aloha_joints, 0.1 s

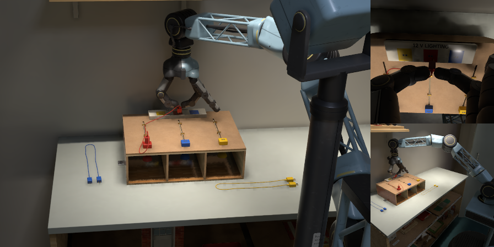R joints 5 51 49 60 144 -82 -49, 855 252 154, 0 1 -100, -9 -100 -1, 6, tips 0 -16 158, 30 111 168, 0 13 161, -30 115 165. Torso joints 380. Base. Camera -853 616 985, 87 -19 -45, -21 -98 2
[0.087, 0.898, 0.856, 1.049, 2.512, -1.436, -0.848, 0.04, 0.000, -0.016, 0.158, 0.030, 0.111, 0.168, 0.000, 0.013, 0.161, -0.030, 0.115, 0.165, 0.380, 0.000, 0.000, 0.000]

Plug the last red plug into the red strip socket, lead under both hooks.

[0.074, 0.910, 0.853, 1.026, 2.501, -1.437, -0.858, 0.00, 0.000, -0.013, 0.157, 0.030, 0.116, 0.164, 0.000, 0.010, 0.159, -0.030, 0.116, 0.164, 0.380, 0.000, 0.000, 0.000]
